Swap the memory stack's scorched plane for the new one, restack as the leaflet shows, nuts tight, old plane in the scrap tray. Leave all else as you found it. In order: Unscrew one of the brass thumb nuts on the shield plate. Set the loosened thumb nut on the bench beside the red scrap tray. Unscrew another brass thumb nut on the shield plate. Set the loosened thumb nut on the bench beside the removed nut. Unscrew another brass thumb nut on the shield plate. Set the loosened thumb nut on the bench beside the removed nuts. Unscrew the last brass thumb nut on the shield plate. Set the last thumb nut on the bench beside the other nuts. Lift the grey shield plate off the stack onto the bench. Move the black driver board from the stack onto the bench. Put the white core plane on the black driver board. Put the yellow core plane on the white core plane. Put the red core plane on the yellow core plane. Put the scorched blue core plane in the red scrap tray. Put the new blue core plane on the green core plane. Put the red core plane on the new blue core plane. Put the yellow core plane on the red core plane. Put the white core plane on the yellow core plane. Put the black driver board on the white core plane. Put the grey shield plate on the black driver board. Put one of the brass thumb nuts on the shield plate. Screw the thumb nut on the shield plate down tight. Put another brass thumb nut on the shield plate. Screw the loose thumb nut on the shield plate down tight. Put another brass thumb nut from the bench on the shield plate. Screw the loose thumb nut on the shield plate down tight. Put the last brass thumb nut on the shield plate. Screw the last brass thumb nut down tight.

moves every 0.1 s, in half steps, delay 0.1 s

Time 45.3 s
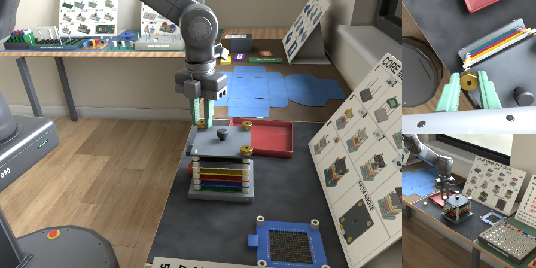C530 R494592425500600500595500468024e428469435

R500498498502382500500
R500498498500380500500
R500498500500380498500
R502498500500382498500
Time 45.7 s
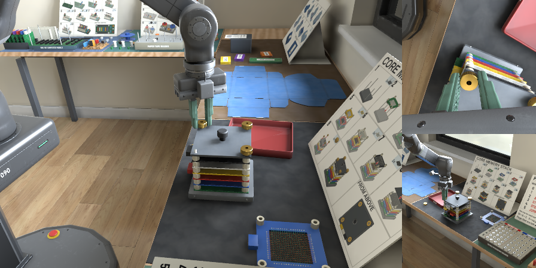C530 R494592425499600500584500554024e428469435

R502498500500382498500
R502498500502382498500
R502498500502382500500
R502498500500380500500
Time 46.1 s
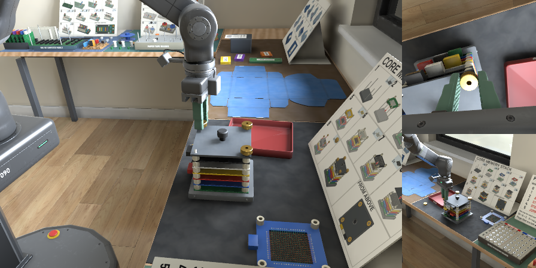C530 R494592424499600500511500599024e428469435

R502498502502380498500
R502498502502382498500
R502498502502382498500
R502498502502382500500
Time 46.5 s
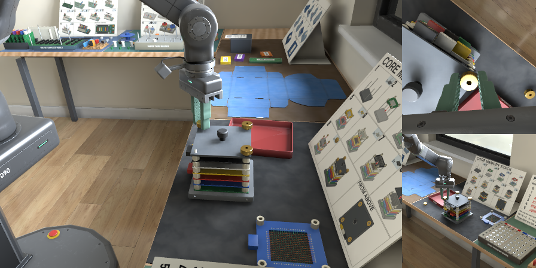C530 R494592424499600500437500578024e428469435

R502498502502382500500
R500498502502382500500
R501498504502382500500
R501498504502380500500
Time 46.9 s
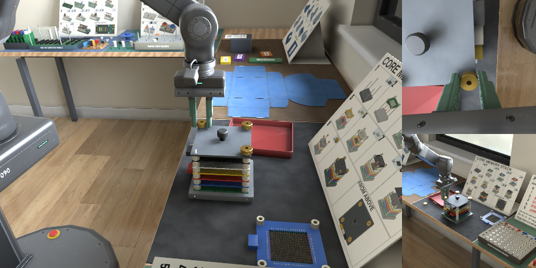C530 R494592424500600500400500499024e428469435

R500498502502380500500
R498498502502382500500
R498498502500382500500
R498498502502390500500
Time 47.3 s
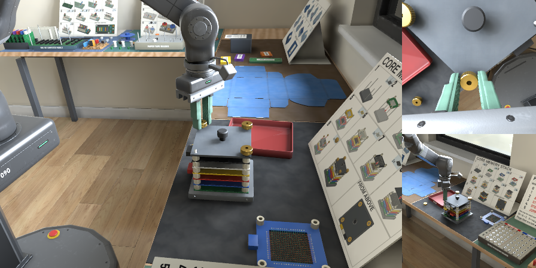C530 R494592424500600500439499421024e428469435

R498498502502432500500
R498498502500476500500
hold
hold
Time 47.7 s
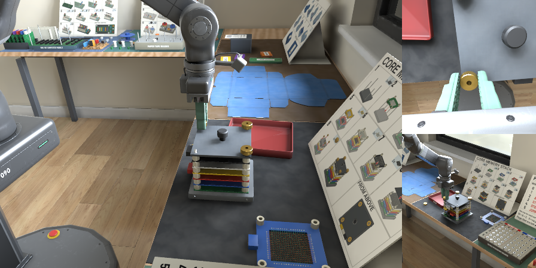C530 R494592424500600500487499401024e428469435

R498498500502502500510
R498498500502512500507
R498498500500554500500
R498498500500596500500
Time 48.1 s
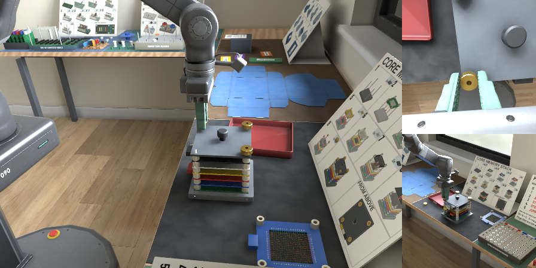C530 R494592424500600500479500402024e428469435

R498498500500614500500
R498498500500618500500
R498500500500618500500
R498500500500618500500
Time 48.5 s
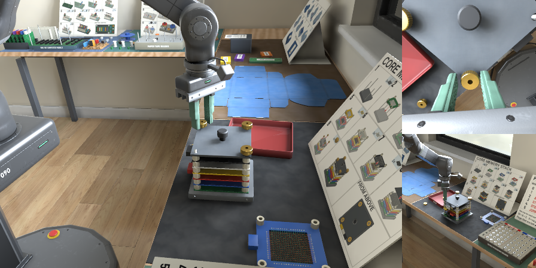C530 R494592424500600500418500442031e428469435

R498498498500618500500
R498498498500618500500
R498498498500618500500
R498498500500618500500
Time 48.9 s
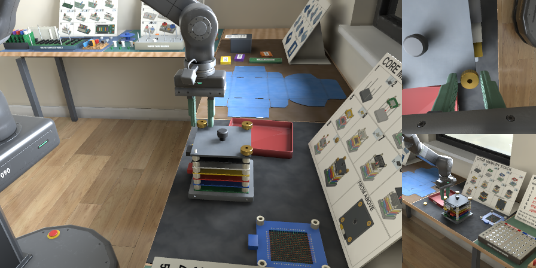C530 R494592424500600500408500538031e428469435

R498498500500616500500
R498500498500616500500
R498500498500618500500
R498498500500618500500
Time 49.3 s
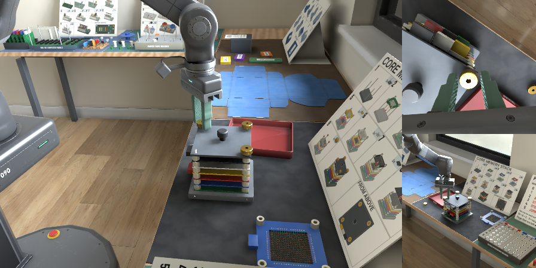C530 R494592424500600500461500592031e428469435

R498498500500618500500
R498498498500618500500
R498498498500618500500
R498498500500618500500
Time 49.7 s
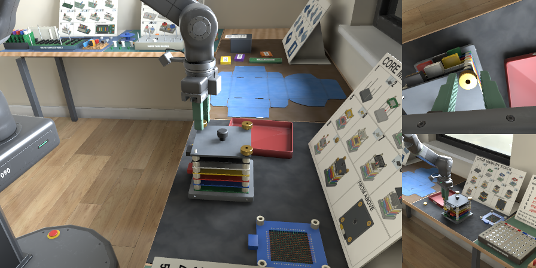C530 R494592424500600500557500582031e428469435

R498498500500616500500
R498500500500616500500
R498500498500618500500
R498498498500618500500
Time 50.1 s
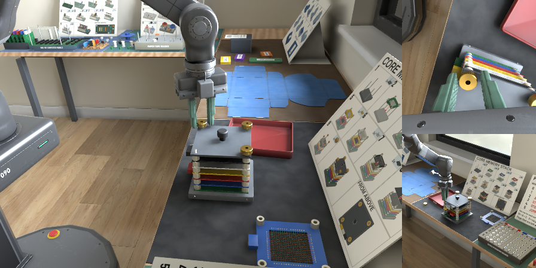C530 R494592425500600500598500519031e428469435

R498498498500618498500
R498498500500610498483
R498498500500570500500
R500498500500520500500
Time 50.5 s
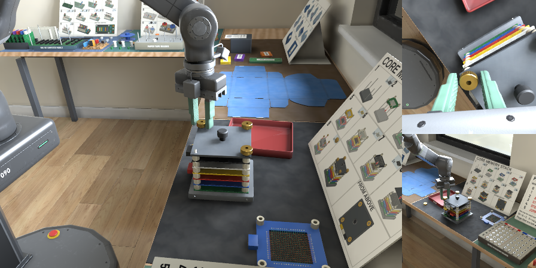C530 R494592424500600500578500437031e428469435

R498498498500456500500
R498498498500406500500
R498498498500386500500
R500498498502382500500
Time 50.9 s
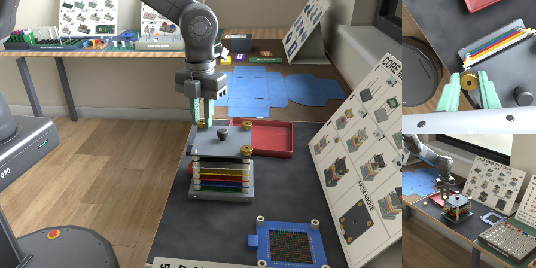C530 R494592425500600500590500457024e428469435

R500498498502380500500
R500498498500380500500
R502498498500382498500
R502498500500382498500
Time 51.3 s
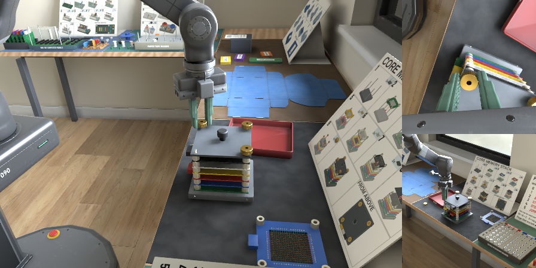C530 R494592425500600500584500554024e428469435

R502498500500382498500
R502498500500382498500
R502498500500380500500
R502498500502380500500
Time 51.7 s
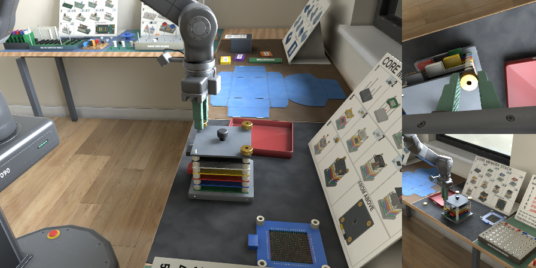C530 R493592424500600500522500598024e428469435

R502498502502382498500
R502498502502382498500
R502498502502382498500
R502498502502382500500
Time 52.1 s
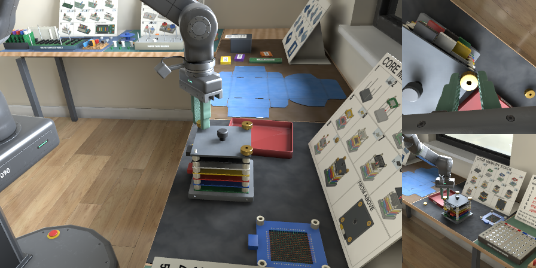C530 R494592424499600500429500570024e428469435

R502498502502380500500
R501498504502380500500
R501498504502382500500
R501498504502382500500
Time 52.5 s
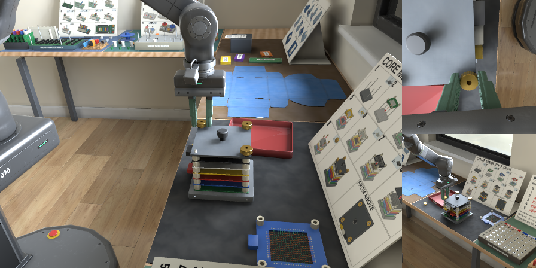C530 R494592424499600500401499488024e428469435

R500498502502382500500
R498498502502382498500
R498498502502382498500
R498498502500388500500
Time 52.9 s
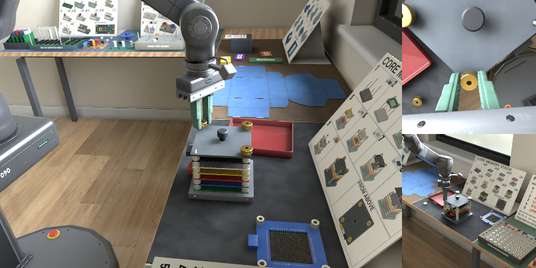C530 R494592424500600500447500415024e428469435

R498498502500430500500
hold
hold
R498498500500500500500
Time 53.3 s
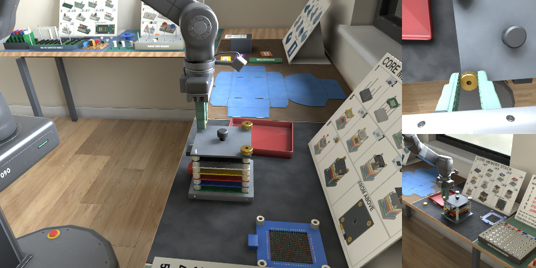C530 R494592424500600500487500401024e428469435

hold
R498498500500500500510
R498498500500502500507
R498498500500512500500
R498498500500554500500
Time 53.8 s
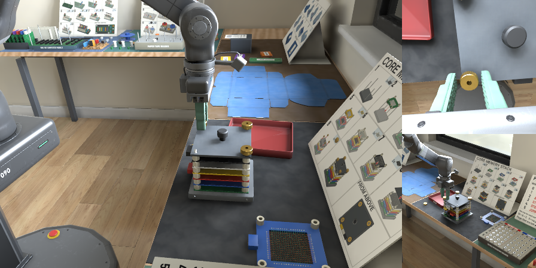C530 R494592424500600500484500401034e428469435

R498500500500596500500
R498500500500614500500
R498498498500616500500
R498498498500618500500
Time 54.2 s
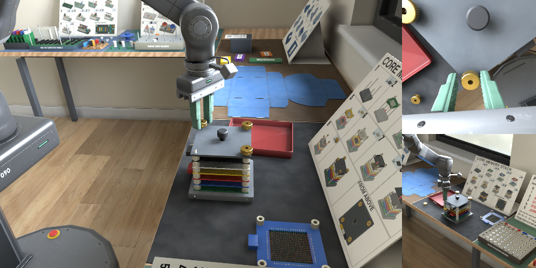C530 R494592424500600500418500442031e428469435

R498498500500618500500
R498498500500618500500
R498498498500618500500
R498498498500616500500
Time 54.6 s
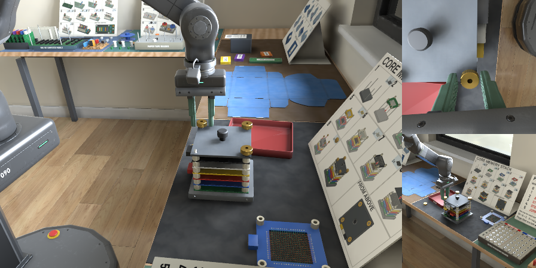C530 R494592424500600500404500528031e428469435

R498500500500616500500
R498500500500618500500
R498498498500618500500
R498498498500618500500
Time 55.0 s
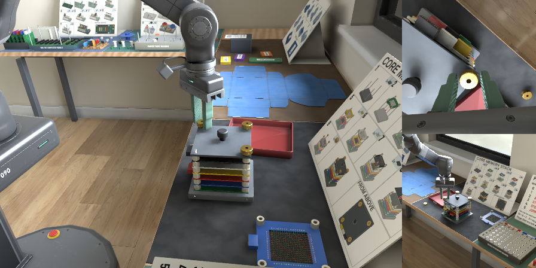C530 R494592424500600500461500592031e428469435

R498498500500618500500
R498498500500618500500
R498498498500616500500
R498498498500616500500
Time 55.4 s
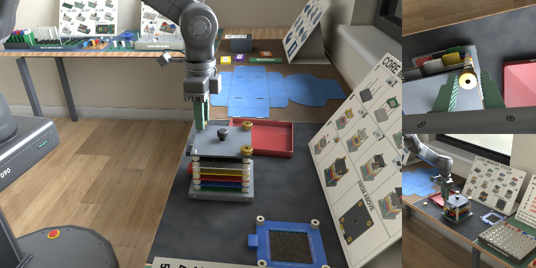C530 R494592425500600500537500593031e428469435

R498500500500618500500
R498500500500618500500
R498498498500618500500
R498498498500618500500
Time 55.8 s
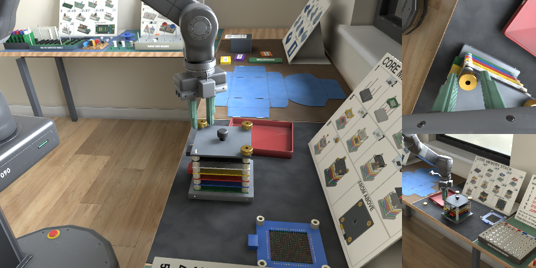C530 R494592424500600500596500529031e428469435

R498498500500618500500
R498498500500618500500
R498498500500610500483
R498498498500570498500
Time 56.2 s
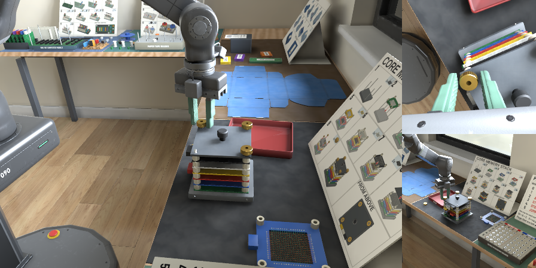C530 R494592425500600500583500444031e428469435

R498498498500518498500
R498498500500456500500
R498498500500406500500
R500498500500386500500
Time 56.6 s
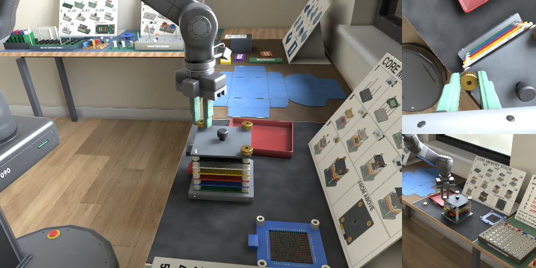C530 R494592424500600500585500448023e428469435

R500498498500382500500
R500498498500382500500
R500498498500382500500
R500498500500380500500
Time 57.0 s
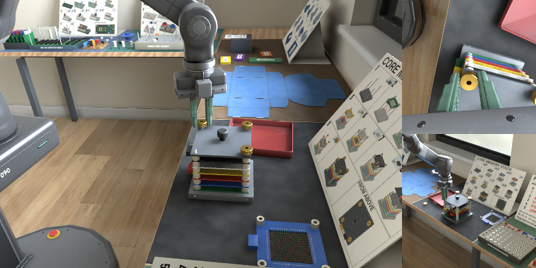C530 R494592425500600500590500544023e428469435

R502498500500380500500
R502498500500382500500
R502498500500382500500
R502498500500382500500
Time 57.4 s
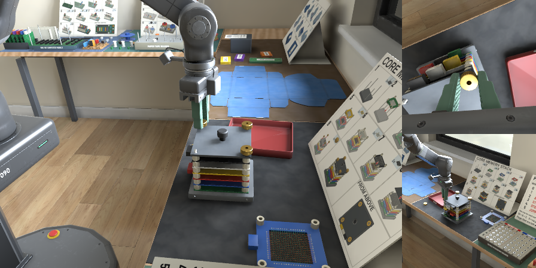C530 R494592424500600500521500598023e428469435

R502498500500382500500
R502498502502382500500
R502498502502380500500
R502498502502380498500
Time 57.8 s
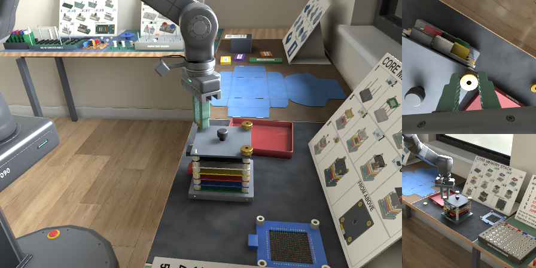C530 R494592424499600500437500578023e428469435

R502498502502382498500
R500498502502382500500
R500498502502382500500
R500498502502382500500
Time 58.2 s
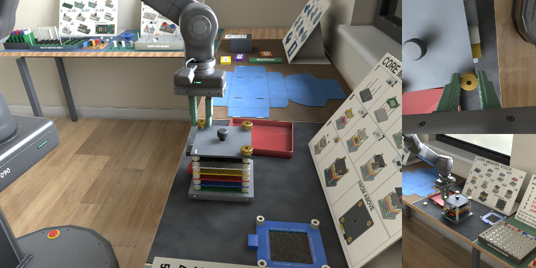C530 R494592424500600499401500510023e428469435

R500498502502380500500
R500498502502380500500
R498498502502382500500
R498498502500382500500
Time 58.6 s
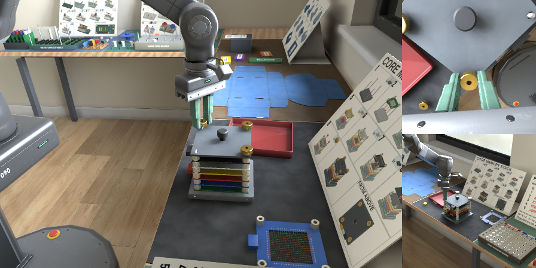C530 R494592424500600500439500421023e428469435

R498498502500390500500
R498498502502432500500
R498498502502476500500
hold
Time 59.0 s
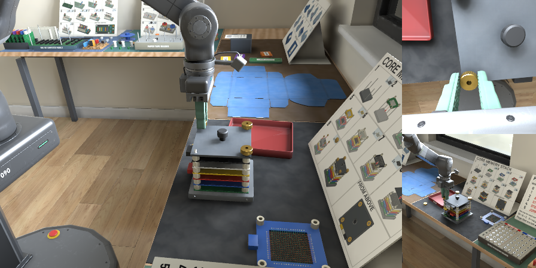C530 R494592424500600500487500401023e428469435

hold
R498498500500502500510
R498498500500512500508
R498498500502554500500
R498498500500596500500
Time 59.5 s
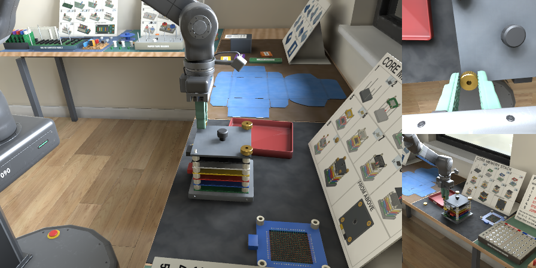C530 R494592424500600500479500402033e428469435

R498498500500614500500
R498500500500618500500
R498500498500618500500
R498498498500618500500
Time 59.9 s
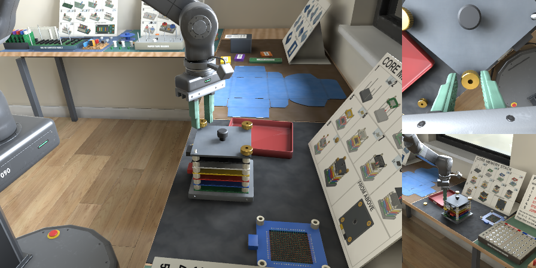C530 R494592425500600500412500452031e428469435

R498498500500618500500
R498498500500618500500
R498498498500616500500
R498498498500616500500
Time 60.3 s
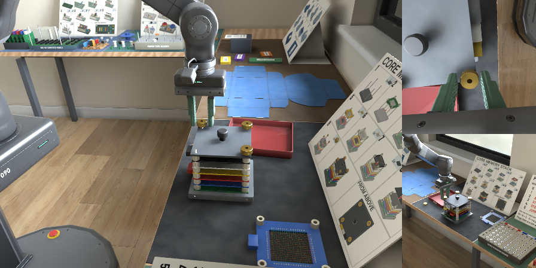C530 R494592425500600500404500528031e428469435

R498498500500618500500
R498500500500618500500
R498500498500618500500
R498498498500618500500
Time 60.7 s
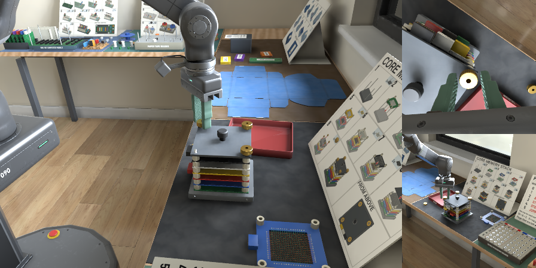C530 R494592424500600500472500596031e428469435

R498498500500618500500
R498498500500616500500
R498498500500616500500
R498498498500618500500
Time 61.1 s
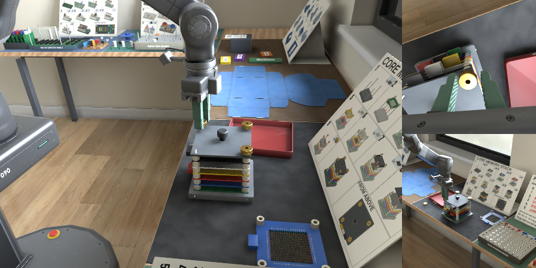C530 R494592425500600500556500583031e428469435

R498498498500618500500
R498498498500618500500
R498498500500618500500
R498500500500618498500
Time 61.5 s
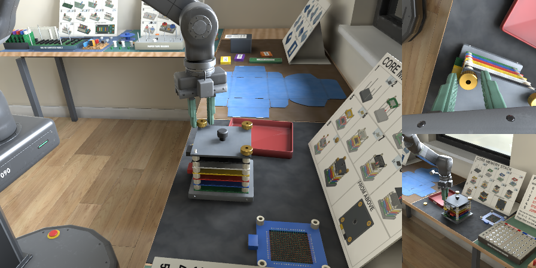C530 R494592424500600500600500507031e428469435

R498500500500618498500
R498498498500610500483
R500498498500570500500
R498498500500518500500
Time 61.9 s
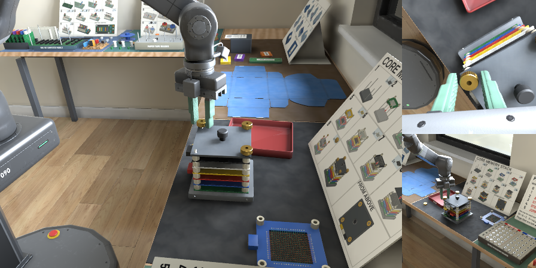C530 R494592424500600500577500437031e428469435

R498498500500456500500
R498498498500406500500
R498498498500386500500
R500498498500382500500
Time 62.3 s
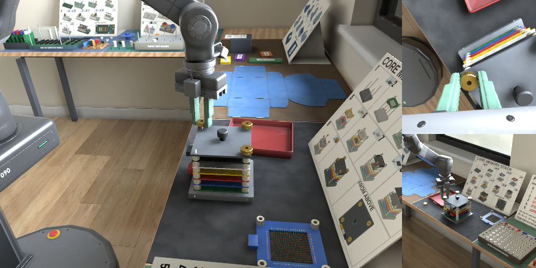C530 R494592425500600500591500458023e428469435

R500498498500382500500
R500498498502382500500
R500498498502380500500
R502498500500380500500
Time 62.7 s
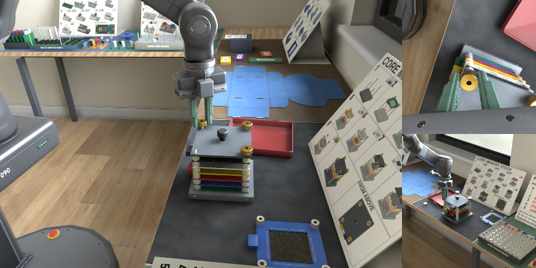C530 R494592425500600501584500554023e428469434

R502498500500382498500
R502498500500382498500
R502498500500382498500
R502498500502382498500
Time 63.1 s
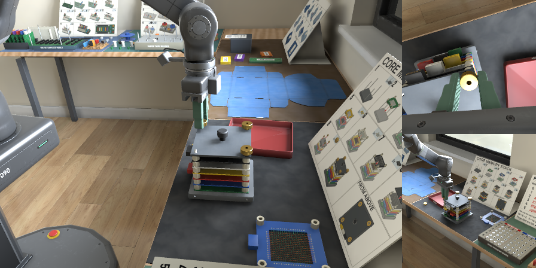C530 R494592424499600500521500598023e428469435

R502498500502380498500
R502498502500380498500
R502498502500382498500
R500498502502382500500
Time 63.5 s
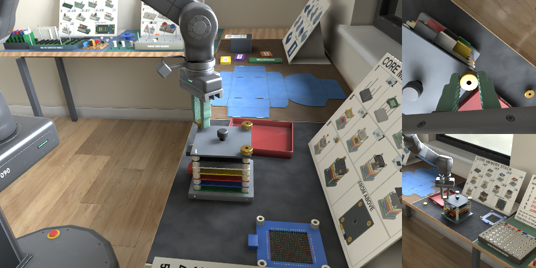C530 R494592424499600500437500577023e428469435

R500498502502382500500
R500498502502382498500
R500498502502380498500
R500498502500380500500
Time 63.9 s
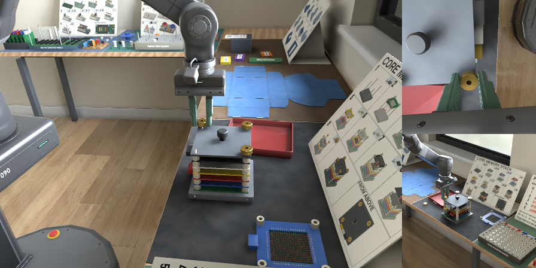C530 R494592424500600500400500499023e428469435

R500498502500382500500
R500498502502382500500
R498498502502382500500
R498498502502390500500
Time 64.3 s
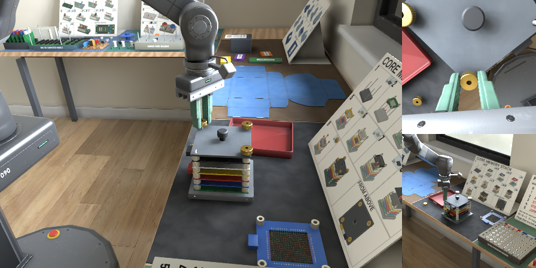C530 R494592424500600500439499421023e428469435

R498498502500430500500
hold
hold
hold
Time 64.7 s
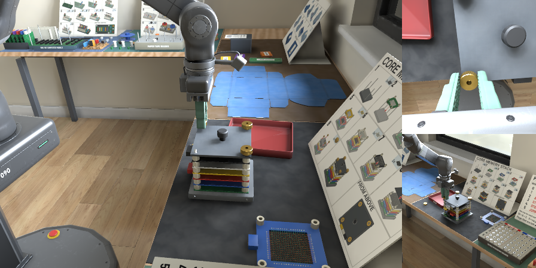C530 R494592424500600499487499401023e428469435

R498498500502502500510
R498498500502512500508
R498498500500554500500
R498498500500596500500
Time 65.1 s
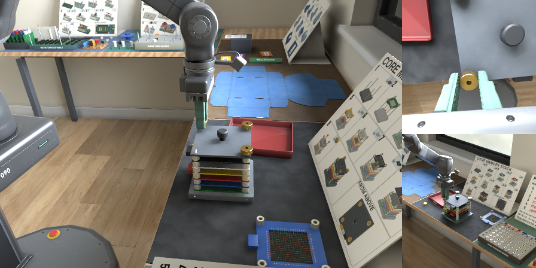C530 R494592424500600500470500405033e428469435

R498498500500614500500
R498498500500618500500
R498498500500618500500
R498498498500616500500
